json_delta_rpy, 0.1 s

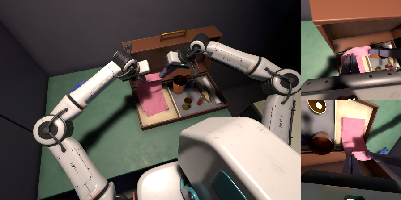R 580 -45 985, 27 43 -86, -9 90 42, 3. L 576 59 985, 38 -29 -88, -8 -96 28, 3. Base. Camera 82 128 1584, 52 -11 -85, -22 -98 -1

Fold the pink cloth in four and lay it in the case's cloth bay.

{"right": {"position": {"x": -3.0, "y": 0.3, "z": -2.0}, "grip": 0.04}, "left": {"position": {"x": -3.0, "y": 0.4, "z": -2.2}, "grip": 0.05}}
